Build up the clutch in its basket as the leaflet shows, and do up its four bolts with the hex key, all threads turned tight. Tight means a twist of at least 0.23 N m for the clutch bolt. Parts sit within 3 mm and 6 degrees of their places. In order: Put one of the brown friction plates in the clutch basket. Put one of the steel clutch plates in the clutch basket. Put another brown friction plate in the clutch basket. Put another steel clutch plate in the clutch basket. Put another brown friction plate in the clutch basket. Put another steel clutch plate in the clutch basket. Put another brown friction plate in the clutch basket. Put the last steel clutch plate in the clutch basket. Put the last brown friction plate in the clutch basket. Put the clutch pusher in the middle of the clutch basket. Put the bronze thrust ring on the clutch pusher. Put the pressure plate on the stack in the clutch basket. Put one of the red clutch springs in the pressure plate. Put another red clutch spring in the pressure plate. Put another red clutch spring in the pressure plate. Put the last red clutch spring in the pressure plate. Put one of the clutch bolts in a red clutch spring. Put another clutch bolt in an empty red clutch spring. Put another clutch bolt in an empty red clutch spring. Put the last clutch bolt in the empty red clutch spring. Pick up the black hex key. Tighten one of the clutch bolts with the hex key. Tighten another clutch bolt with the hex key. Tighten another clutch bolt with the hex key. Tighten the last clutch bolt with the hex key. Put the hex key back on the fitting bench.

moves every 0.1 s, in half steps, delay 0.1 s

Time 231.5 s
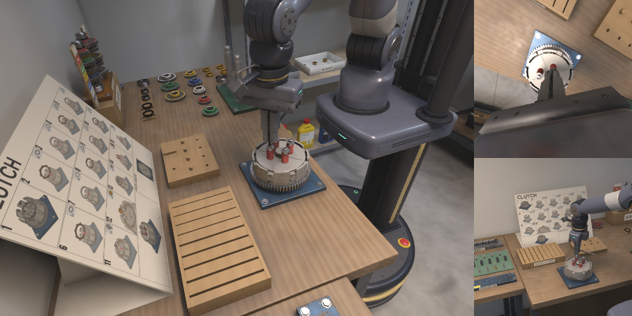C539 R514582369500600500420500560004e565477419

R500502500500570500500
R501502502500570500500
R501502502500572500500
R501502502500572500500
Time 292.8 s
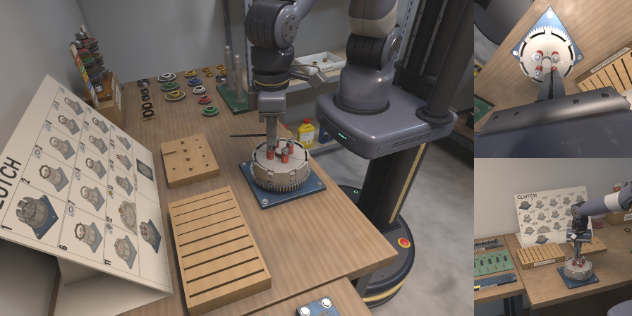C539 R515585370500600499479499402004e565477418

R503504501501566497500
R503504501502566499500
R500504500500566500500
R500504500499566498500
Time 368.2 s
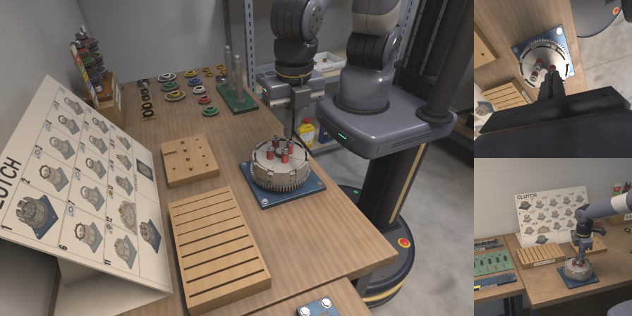C539 R526583373500600499600500502004e572474423

R500502500500610500500
R500502500499570498500
hold
R500502500500504500500
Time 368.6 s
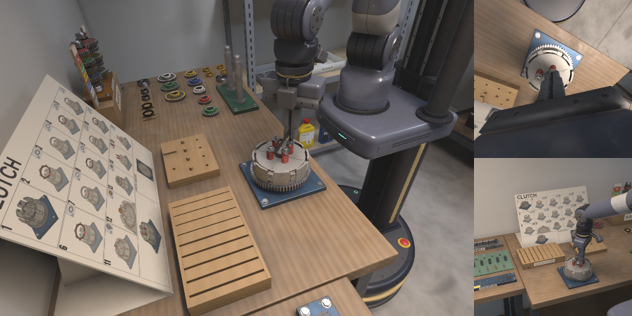C539 R526583373500600500587500451004e572474423

hold
hold
R500482500498458501500
R500466500498416501500
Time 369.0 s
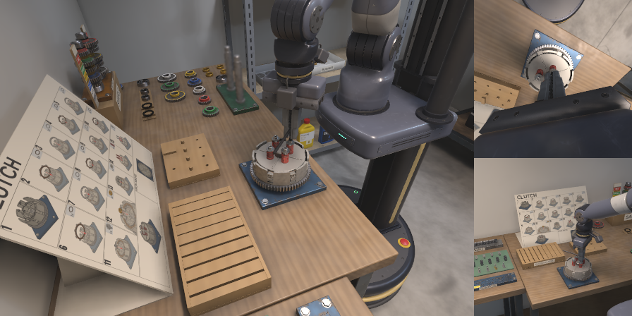C539 R526582373500600500592500461004e573474424

R501472502500394500500
R501492502500386500500
R501502502500382500500
R499502503501380502500
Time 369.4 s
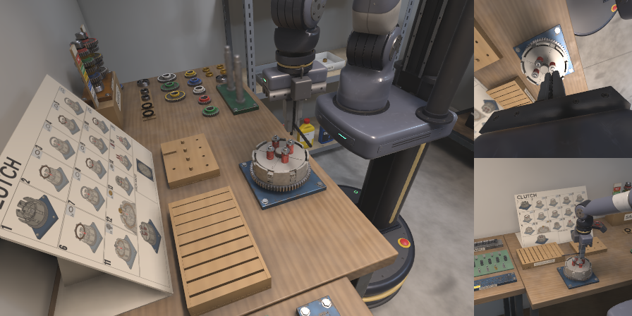C539 R526579373500600500591500542004e574473425

R499500503501380502500
R501500502500378500500
R501502502500380500500
R498502501500380500500
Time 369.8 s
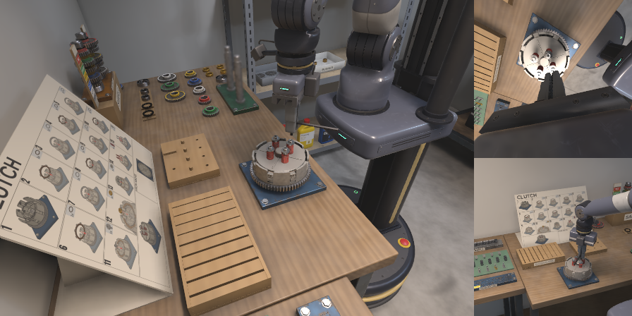C539 R526579373500600500524500597004e574473425

R498502501500378500500
R501500502500380500500
R501500502501380502500
R501502502501380502500
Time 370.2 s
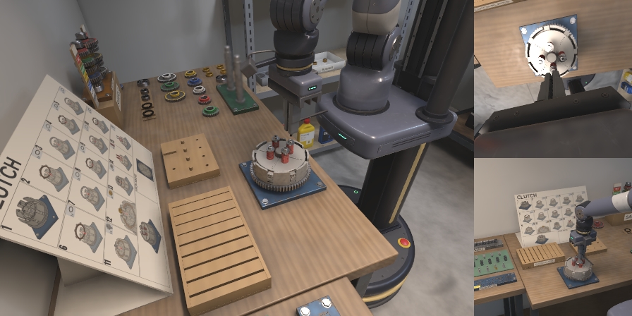C539 R526580373500600500438500579004e574474425

R501502502500382500500
R499502503500380500500
R499500503500378500500
R501500502501378502500
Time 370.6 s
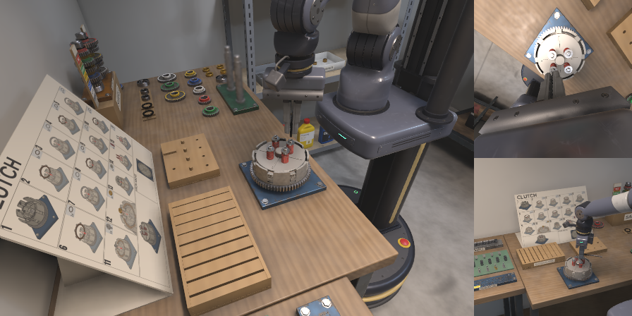C539 R526580373500600500400500501004e573474424

R501500502499380503500
R501502502500380500500
R499502503500380500500
R498502501500380500500
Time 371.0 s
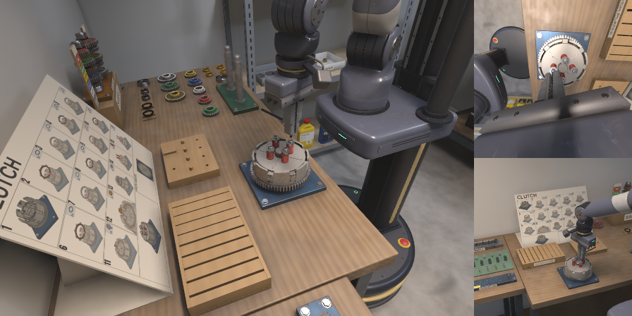C539 R526581373500600500437500422004e573474424

R501502502499380503500
R501506502499388503500
R501510502500430500500
R499512503500474500500
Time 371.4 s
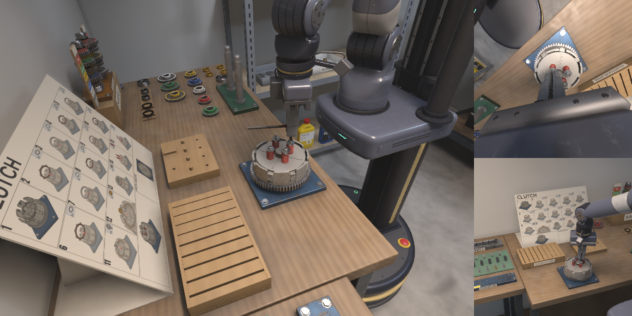C539 R526582373500600500506500400004e573474424

hold
R501502502500500500500
hold
hold
R500500500500550500500
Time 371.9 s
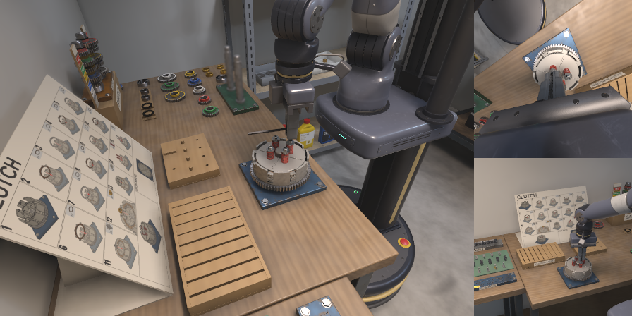C539 R526583373500600500509500400004e572474423

R500500500499598498500
R500500500499616498500
R500500500499618498500
R500500500500616500500
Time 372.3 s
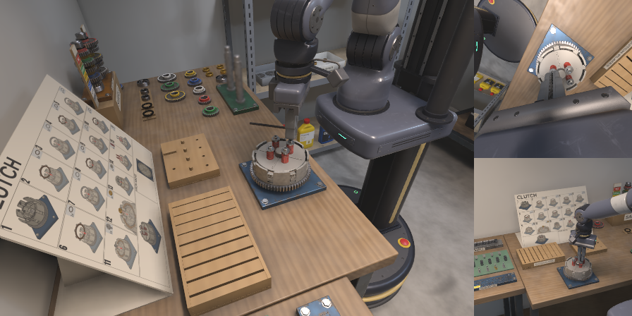C539 R526583373500600500443500418004e572474423

R500500500500618500500
R500500500497618499500
R500500500497618499500
R500500500499618498500
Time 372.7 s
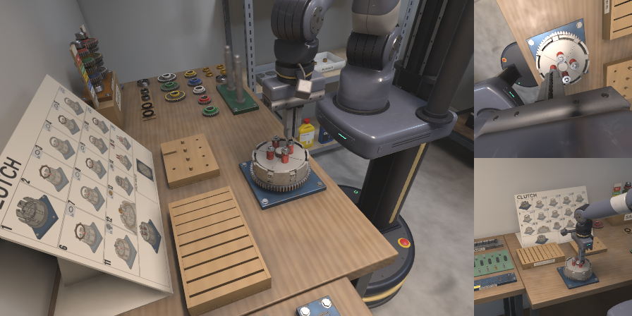C539 R526583373500600500400500491004e572474423

R500500500499620498500
R500500500499618498500
R500500500497618499500
R500500500498618501500
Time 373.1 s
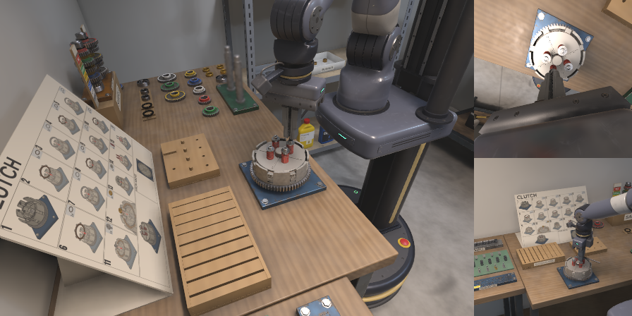C539 R526583373500600500430500571004e572474423

R500500500500620500500
R500500500499618498500
R501500502497618499500
R501500502497618499500
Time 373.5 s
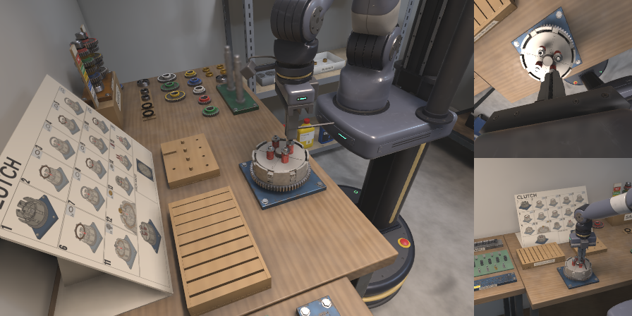C539 R526583373500600500511499599004e572474423

R501500502497618499500
R501500502499618498500
R501500502500618500500
R501500502500620500500
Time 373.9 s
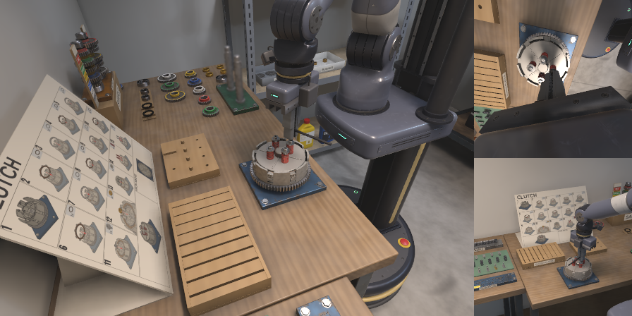C539 R526584373500600500584500554004e572474423

R500500500499618498500
R500500500499618498500
R501500502500612500500
R501500502498570501500
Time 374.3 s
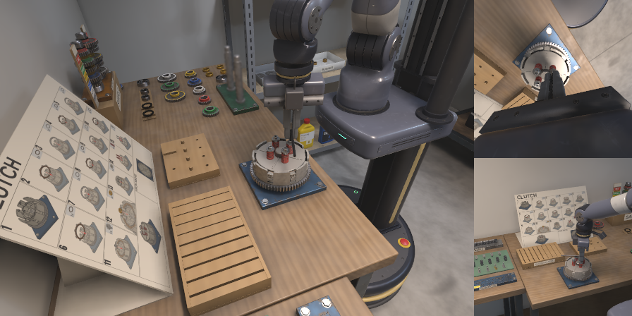C539 R526584373501600500596500470004e572474423

R500500500498526501500
R500500500500504500500
hold
R500498500500492500500
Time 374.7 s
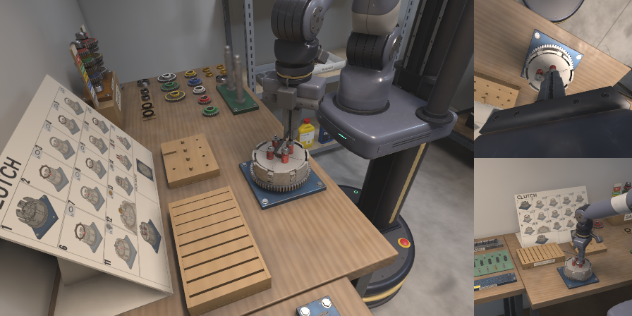C539 R526584373500600500587500451004e572474423

R501482502500460500500
R501466502498422501500
R501472502498396501500
R501492502500386500500
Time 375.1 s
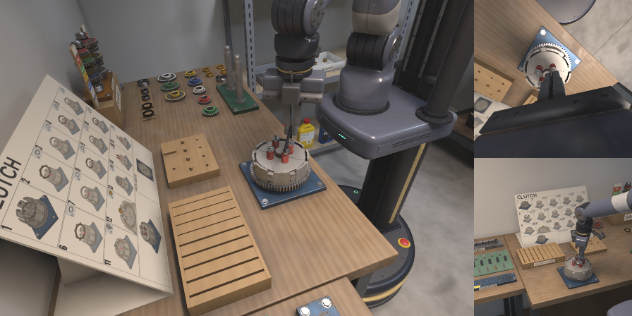C539 R526579373500600499599500489004e574473425

R500500500502382499500
R499502503500380500500
R499502503500380500500
R499502503501380502500
